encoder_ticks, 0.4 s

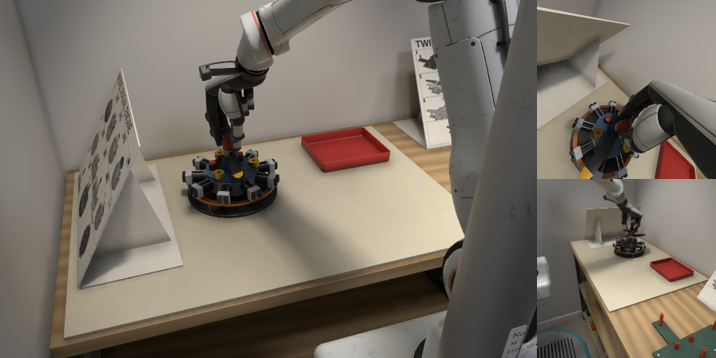R joints -14 19 100 -7 27 -6, 700 183 150, 0 1 -100, 97 23 0, 20, tips 14 46 176, 34 86 178, 9 89 178, -14 58 83, -30 58 75. Torso joints 508. Base. Camera -247 370 628, 82 -24 -52, -29 -96 -2
1888,2266,3188,1968,2358,1979,20,14,46,176,34,86,178,9,89,178,-14,58,83,-30,58,75,508,0,0,2048

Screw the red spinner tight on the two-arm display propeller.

1832,2273,3175,1604,2451,2479,4,30,80,163,31,71,172,8,71,171,-14,60,80,-30,59,72,508,0,0,2048
